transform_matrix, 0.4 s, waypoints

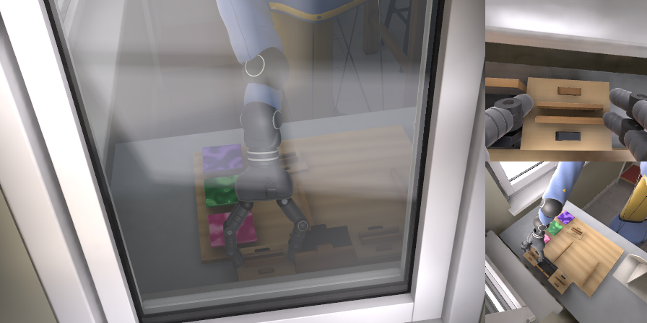R 814 -969 62, 34 -32 -88, -56 -83 8, 86, tips 0 -50 177, 15 60 178, -15 56 178. Base. Camera 1499 -1491 957, -65 46 -61, 63 77 -9
matrix: 0.756 -0.558 0.343 0.814 -0.465 -0.826 -0.318 -0.969 0.461 0.081 -0.884 0.062; gripper: 0.086; thumb: 0.000 -0.050 0.177; index: 0.015 0.060 0.178; middle: -0.015 0.056 0.178
base: 0.000 0.000 0.000

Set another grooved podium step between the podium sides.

matrix: 0.754 -0.558 0.345 0.814 -0.467 -0.826 -0.316 -0.970 0.461 0.077 -0.884 0.060; gripper: 0.094; thumb: 0.000 -0.057 0.177; index: 0.015 0.056 0.178; middle: -0.015 0.061 0.178
